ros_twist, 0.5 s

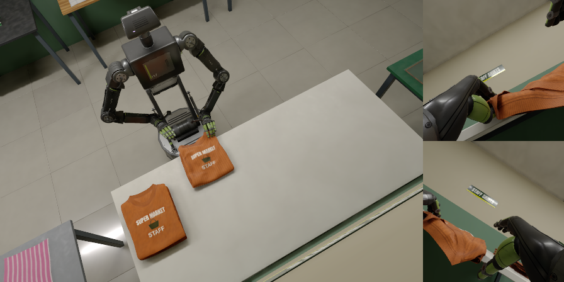R 367 -112 38, 91 19 -38, 37 7 93, 96, tips 15 -12 123, 21 106 124, 4 107 125, -12 107 122, -28 103 103. L 464 93 18, 97 -20 -16, -16 0 -99, 3, tips 16 -32 124, 22 -50 126, 3 -51 126, -13 -47 122, -28 -88 110. Base. Camera 1238 -98 1479, -45 11 -89, 45 88 -12

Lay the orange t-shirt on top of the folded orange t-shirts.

right_twist: {linear: {x: 0.009, y: 0.005, z: -0.098}, angular: {x: 0.08, y: -0.41, z: -0.02}}
right_gripper: {position: 0.095}
right_thumb: {thumb_x: 0.000, thumb_y: 0.000, thumb_z: 0.000}
right_index: {index_x: 0.000, index_y: 0.000, index_z: 0.000}
right_middle: {middle_x: 0.000, middle_y: 0.000, middle_z: 0.000}
right_ring: {ring_x: 0.000, ring_y: 0.000, ring_z: 0.000}
right_little: {little_x: 0.000, little_y: 0.000, little_z: 0.000}
left_twist: {linear: {x: 0.000, y: 0.000, z: 0.000}, angular: {x: 0.00, y: 0.00, z: 0.00}}
left_gripper: {position: 0.000}
left_thumb: {thumb_x: 0.000, thumb_y: 0.000, thumb_z: 0.000}
left_index: {index_x: 0.000, index_y: 0.000, index_z: 0.000}
left_middle: {middle_x: 0.000, middle_y: 0.000, middle_z: 0.000}
left_ring: {ring_x: 0.000, ring_y: 0.000, ring_z: 0.000}
left_little: {little_x: 0.000, little_y: 0.000, little_z: 0.000}
cmd_vel: {linear: {x: 0.000, y: 0.000}, angular: {z: 0.000}}
